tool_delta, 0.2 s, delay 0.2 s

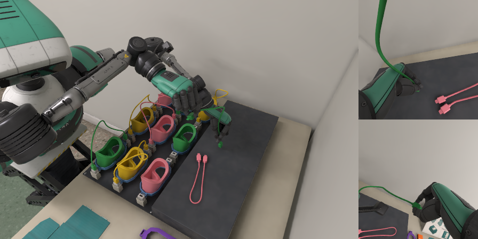R 34 441 508, 33 91 -26, 72 -42 -55, 3, tips 15 34 123, 16 60 125, 7 45 63, -10 43 56, -22 42 51. L 145 664 615, -4 96 -27, -99 0 14, 0, tips 8 -47 124, 19 -45 124, 6 -46 64, -10 -43 56, -22 -41 51. Base. Camera 740, 0 67 74, 100 0 0

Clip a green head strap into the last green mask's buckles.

R527539487495500501497t502512496i501489497m500500500r500500500l500500500 L539488516504500486500t508487495i501511495m500501499r500500500l501501501 B500500500
